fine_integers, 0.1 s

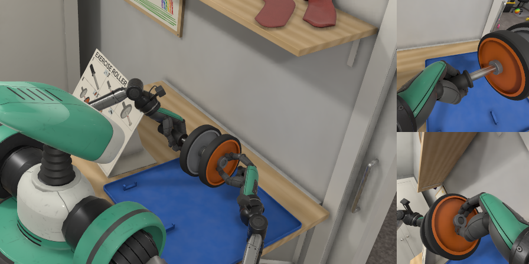R 509 -103 1134, 8 99 -10, 86 -2 51, 27, tips 14 25 124, 23 67 125, 6 68 126, -10 43 56, -22 42 51. L 517 83 1082, -25 -57 -78, -97 20 16, 0, tips 15 -43 122, 20 -52 123, 4 -47 122, -12 -52 119, -27 -51 109. Base. Camera -454 -726 2026, 65 50 -57, 66 -75 10
50903,-10254,113413,-10407,-16679,-15727,2726,1402,2519,12423,2312,6704,12546,588,6786,12574,-982,4308,5582,-2188,4191,5098,51698,8342,108241,16337,-18965,3815,0,1495,-4287,12184,2017,-5151,12291,427,-4683,12221,-1184,-5199,11947,-2741,-5054,10866,0,0,0

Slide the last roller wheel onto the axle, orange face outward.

51101,-7285,113097,-10424,-16687,-15789,1245,1652,4419,11873,2262,5754,12296,588,5786,12274,-994,4275,5576,-2141,4163,5130,51699,8392,108344,16304,-18946,3868,0,1917,-6486,11186,1962,-3283,11322,475,-4427,12003,-1183,-5184,11939,-2728,-5063,10866,-8,1,1
